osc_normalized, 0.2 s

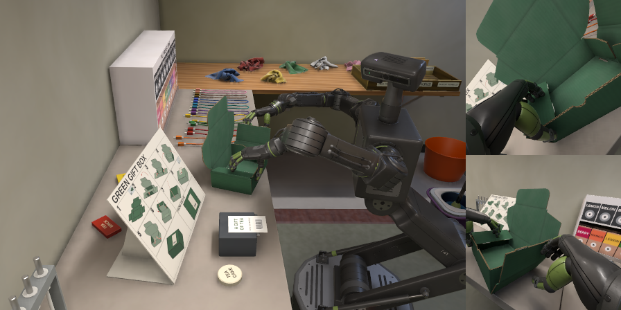R 497 -189 107, 18 64 -75, 83 31 46, 50, tips 15 15 124, 21 79 125, 4 79 125, -12 80 121, -28 82 109. L 487 84 69, 29 9 -95, -95 13 -28, 79, tips 12 2 124, 21 -90 125, 4 -94 125, -12 -88 120, -27 -89 109. Base. Camera 295 1264 804, 17 -86 -49, -98 -21 2

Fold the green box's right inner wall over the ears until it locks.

[0.029, 0.081, 0.029, -0.078, -0.151, 0.134, -0.04, 0.000, 0.000, 0.000, 0.000, 0.000, 0.000, 0.000, 0.000, 0.000, 0.000, 0.000, 0.000, 0.000, 0.000, 0.000, 0.000, 0.000, 0.000, 0.000, 0.000, 0.000, -0.34, 0.000, 0.000, 0.000, 0.000, -0.008, 0.000, 0.000, 0.000, 0.000, 0.000, 0.000, 0.000, 0.000, 0.000, 0.000, 0.000, 0.000, 0.000]
